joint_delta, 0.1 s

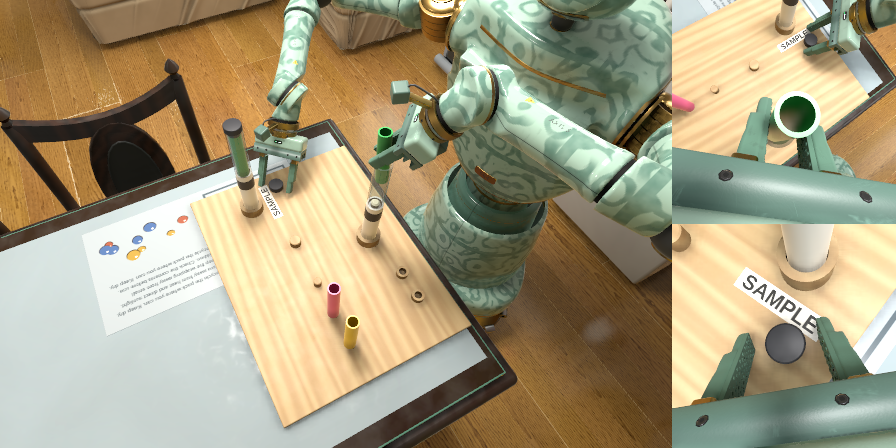R joints 85 76 -89 115 -125 46 3, 551 -317 746, 49 30 -82, 52 -85 1, 58. L joints 130 20 -90 113 108 -68 -124, 484 -76 1002, 31 -53 -79, -87 -49 -1, 23. Torso joints 170. Base. Camera 891 237 1568, -38 -39 -84, -74 68 2

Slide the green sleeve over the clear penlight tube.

R498497499496500498500500 L492498501499500492500496 T502 B500500500
